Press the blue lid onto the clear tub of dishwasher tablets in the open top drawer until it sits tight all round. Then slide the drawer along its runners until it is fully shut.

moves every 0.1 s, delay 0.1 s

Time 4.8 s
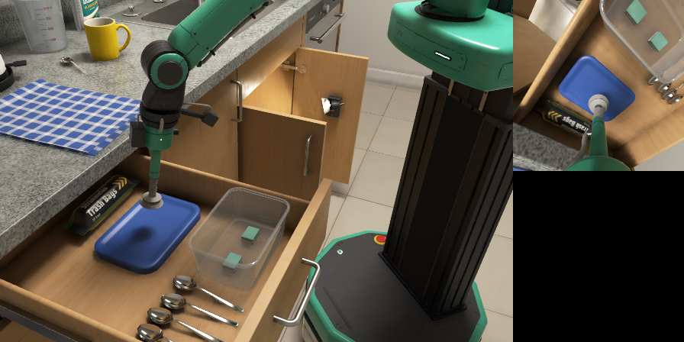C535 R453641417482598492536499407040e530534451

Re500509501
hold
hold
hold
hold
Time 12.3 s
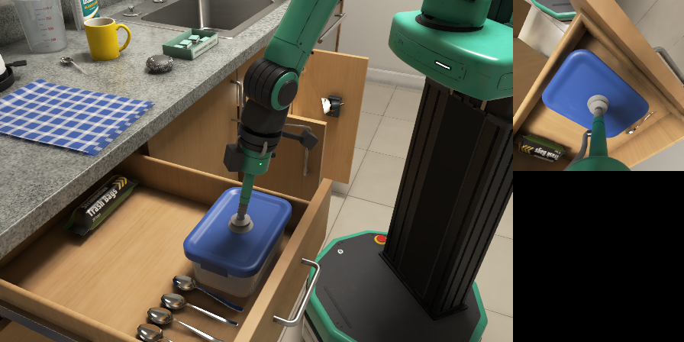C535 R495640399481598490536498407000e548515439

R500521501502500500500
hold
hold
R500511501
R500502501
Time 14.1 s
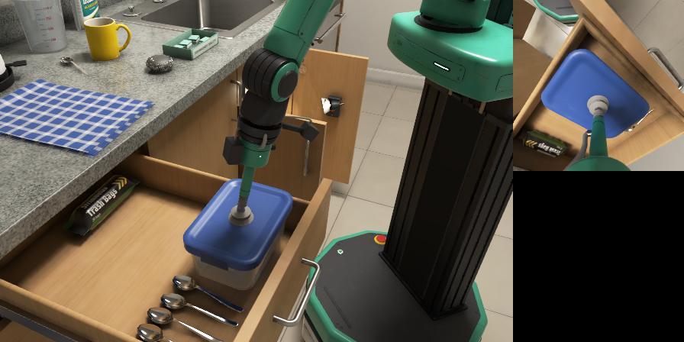C535 R495636399482598492536499407000e550511440

hold
R498507500
R498513500
R499514501
R498509500500500500530
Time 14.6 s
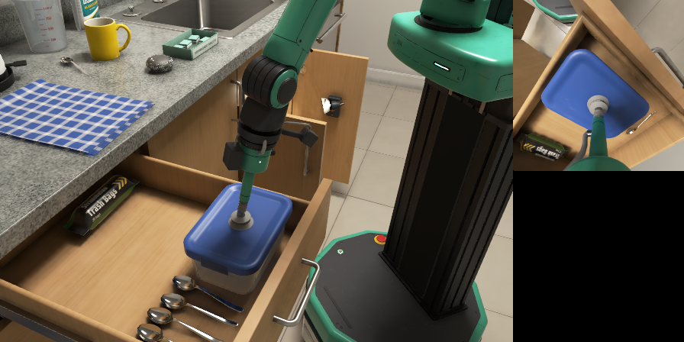C535 R495640399482598492536499407000e549514439

R499505501500500500500
hold
hold
hold
R502500502
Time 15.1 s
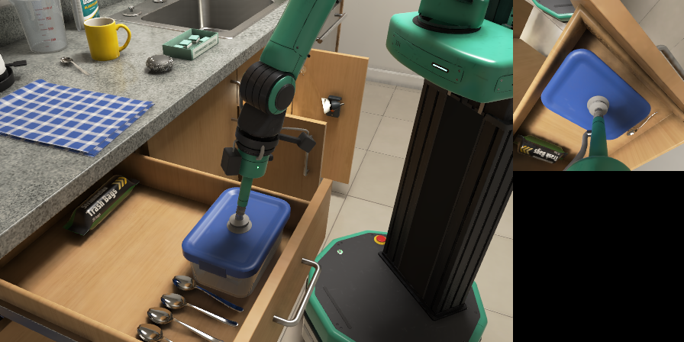C535 R494641399482598492536499407040e548514439

hold
hold
hold
R504491501501500500500
R507479500501500501500
R513469499502500502500
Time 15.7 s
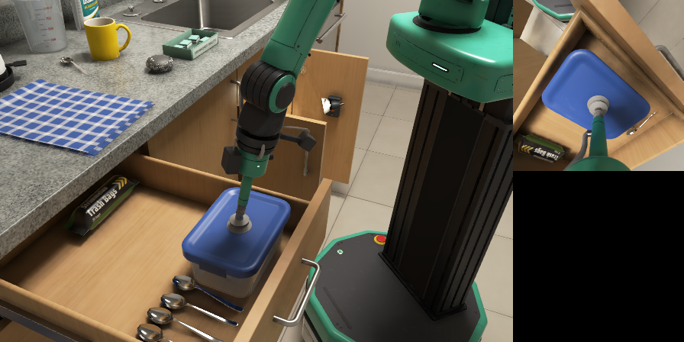C535 R495639399482598492536499407040e549513439

R520466499503501502500
R532472500504501502500
R544481501505502503500
R551489502506502504500
R551491502506501504500
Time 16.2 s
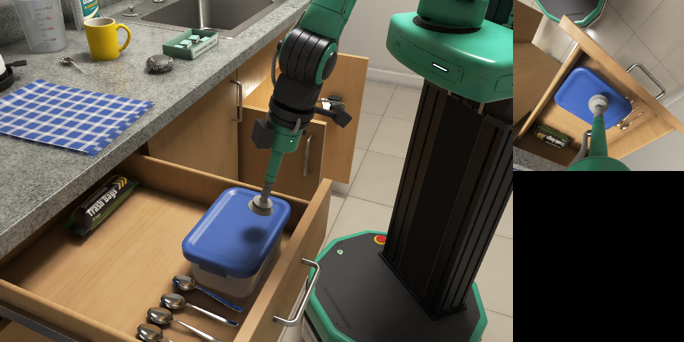C535 R508626398477597498535506406040e561500439

R551493502506501503500
R551496502505502503500
R547508502505502504500
R540522502506502504500
R525537500505502503500
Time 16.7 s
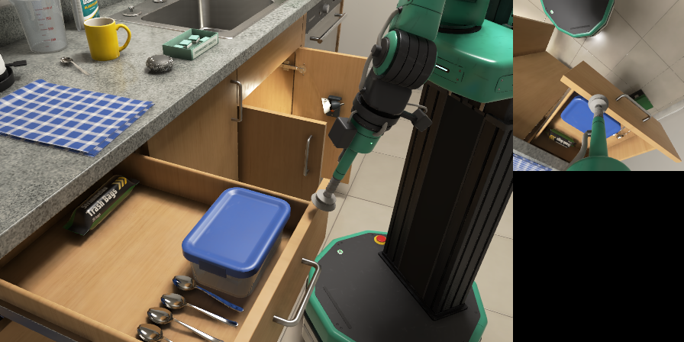C535 R534624399469595508532518407040e577496436

R511545500503501501500
R501545501502501501500
R495537503
R489524506500500501500
R483511509
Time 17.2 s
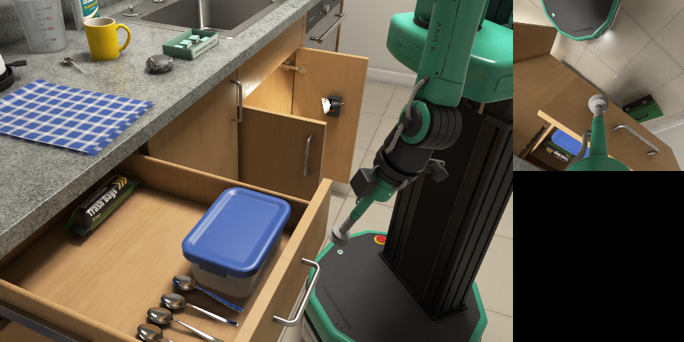C535 R540645399466593515529526408040e578511425

R478503510500500501500
R474501513501500503500
R466499516502500504500
R459499519502500505500
R451499522502500505500
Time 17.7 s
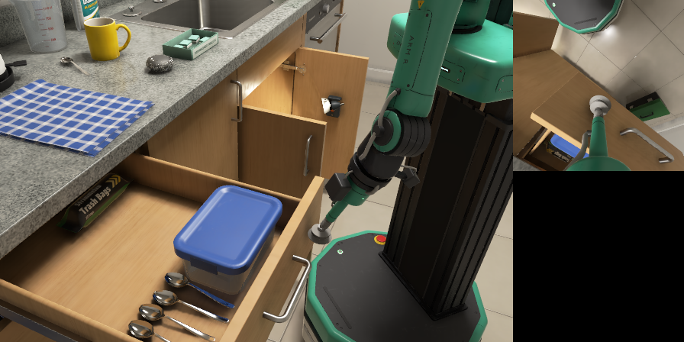C535 R529648404463591516528528408040e572515427

R447499524503500506500
R445498525503500507500
R445499525503500507500
R446499525503500506500
R446499525503500506500
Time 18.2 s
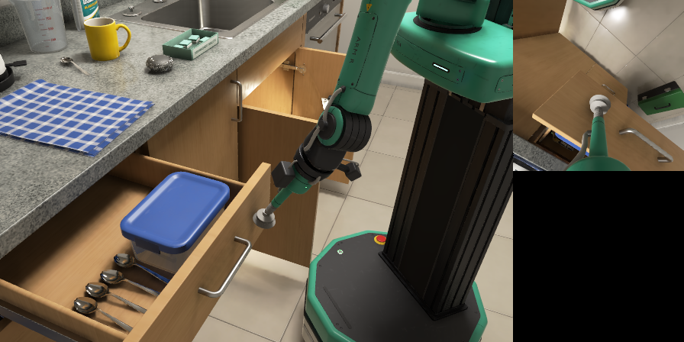C535 R500648417453586521524536410040e557521434

R446499525503500506500
R446499525502500507500
R447498524502500507500
R447498524503500506500
R447499525503500506500
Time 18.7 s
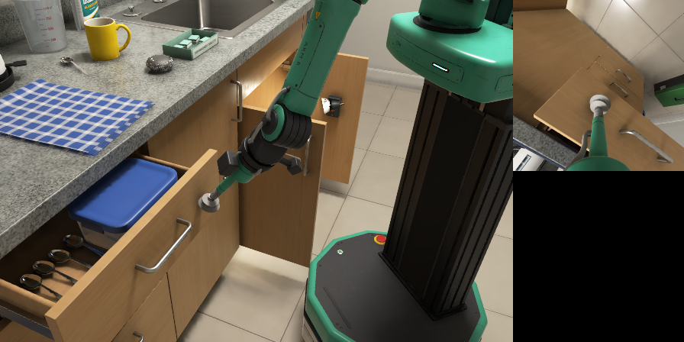C535 R475648428444579524521542411040e548528440

R447498525502500506500
R448498524502500506500
R449498524502500505500e478521512
R454498522501500504500e478518511
R459498519
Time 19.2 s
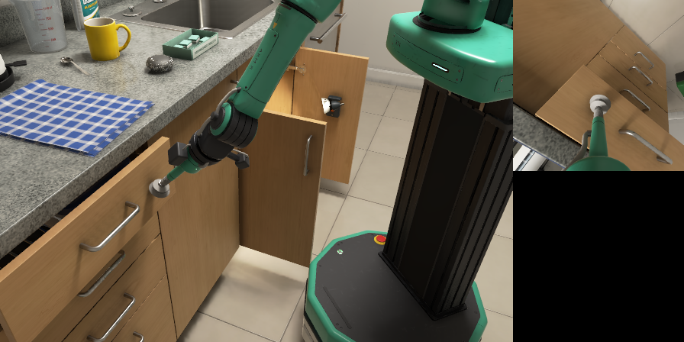C535 R448648440437572528516548414040e538539447

R467499516500500501500
R473499513
R481499510
R482494509
R485491506
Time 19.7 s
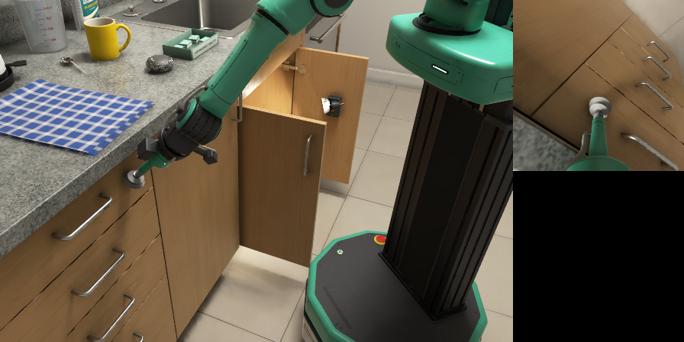C535 R434650446436571529516549414040e531547451

R485491507
R485491507
hold
R486490507
R495486503
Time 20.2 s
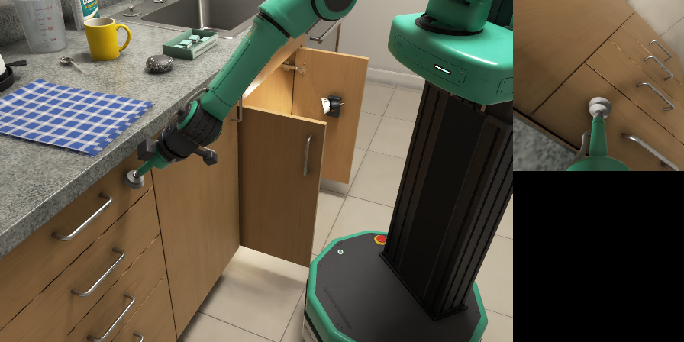C535 R433650447435570529516549415040e531548451

R505481498
R519476492
R532477485
R537480483
R537485484
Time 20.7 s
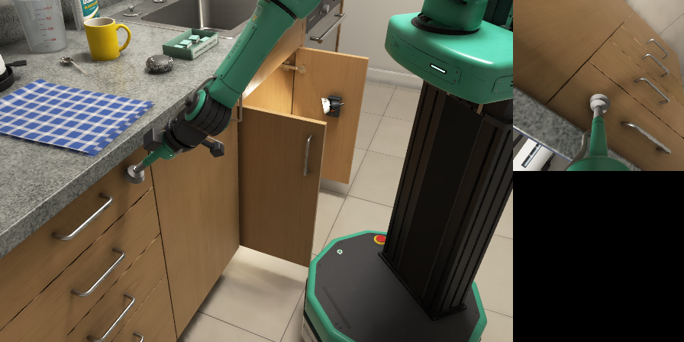C535 R439642444435570529514549414040e534537449

R529487487
R522491491
R512495497
R503498502
hold
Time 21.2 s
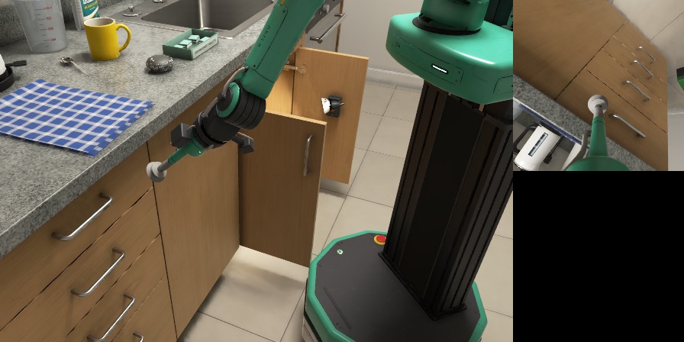C535 R452637437435571528515548414040e541528445

R500499502
hold
hold
hold
hold
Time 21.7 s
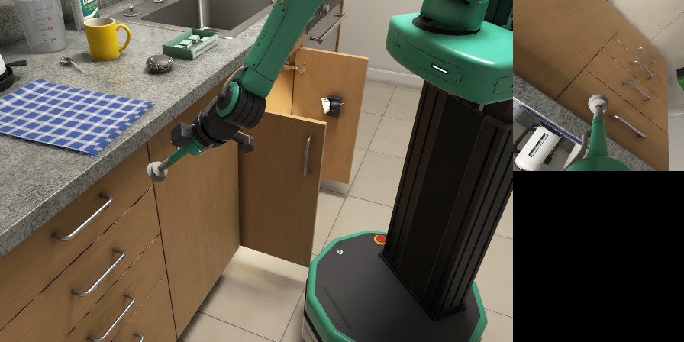C535 R452637438435571529515548414040e541527446

hold
hold
hold
hold
hold
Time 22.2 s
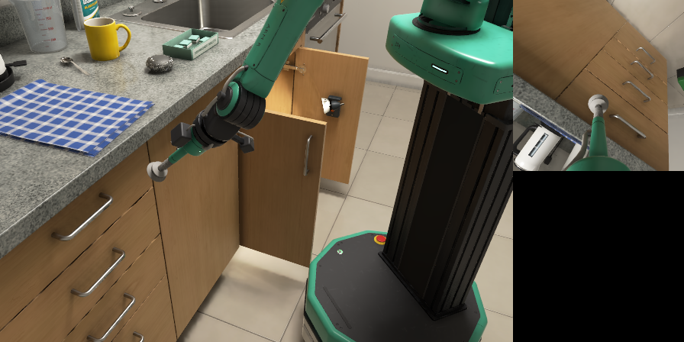C535 R452637438435571529515548414040e541527446

hold
hold
hold
hold
hold
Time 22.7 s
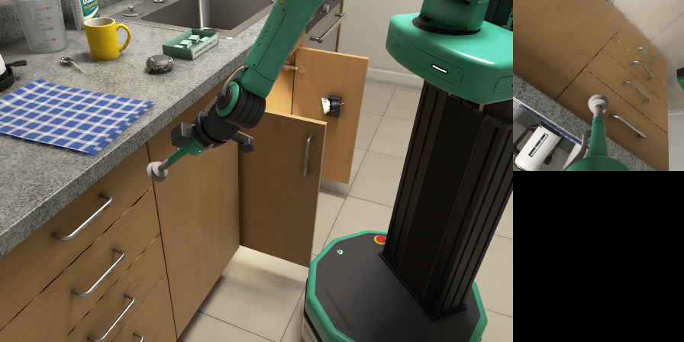C535 R452637438435571529515548414040e541527446

done
